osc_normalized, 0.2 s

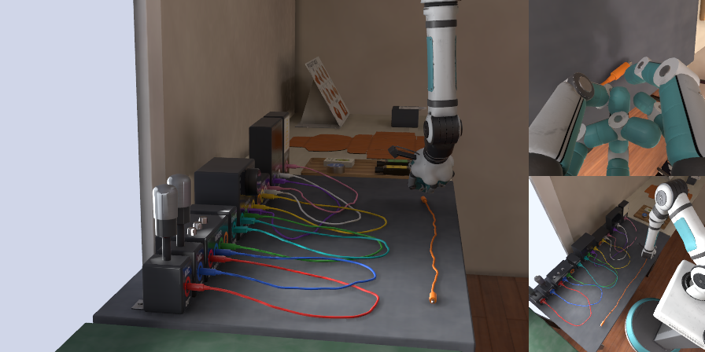R 389 -322 45, 12 -69 -72, -90 -38 21, 14, tips 0 -2 138, 25 -8 146, 16 22 146, 12 -13 119, 21 6 91. Base. Camera 407 1730 519, 18 -96 -21, -98 -19 0

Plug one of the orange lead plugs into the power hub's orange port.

[0.000, 0.000, 0.000, 0.000, 0.000, 0.000, 0.59, 0.000, 0.076, -0.100, 0.000, 0.000, 0.000, 0.000, 0.000, 0.000, -0.001, -0.001, -0.027, 0.000, 0.000, 0.000, 0.000, 0.000, 0.000]
